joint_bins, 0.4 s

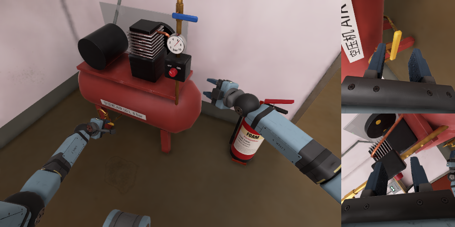R joints 45 18 -59 81 -141 18 121, 730 21 628, 66 71 -25, -44 10 -89, 42. L joints 15 20 3 53 -130 26 -134, 663 532 303, 76 -2 -65, -64 11 -76, 42. Torso joints 22. Camera 144 21 1092, 65 18 -74, 26 -96 0

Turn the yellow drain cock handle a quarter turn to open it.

128 128 128 128 128 128 128 115 139 127 122 108 141 121 114 114 128
